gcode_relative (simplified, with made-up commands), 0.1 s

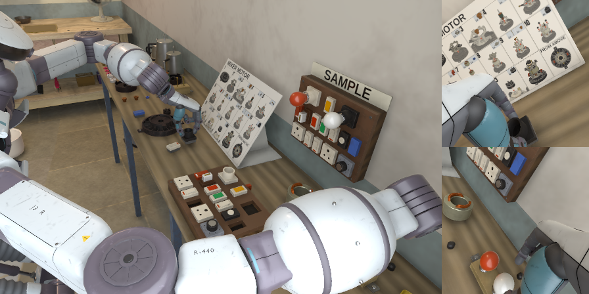R 869 -623 114, 0 1 -100, 87 50 1, 32, tips 21 21 153, 21 94 155, 9 54 93. L 700 107 64, 0 0 -100, -100 -4 0, 16, tips 21 -32 153, 23 -83 154, 9 -54 89. Camera 314 -902 686, 39 74 -54, 90 -44 4

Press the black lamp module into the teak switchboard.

T1 G91 G1 X0.0 Y0.0 Z0.0 A0.0 B0.0 C0.0 S32.4
T2 G91 G1 X0.5 Y-9.3 Z19.5 A0.0 B0.0 C0.0 S1.3
T2 M100 (middle) 0.0 0.6 -1.1
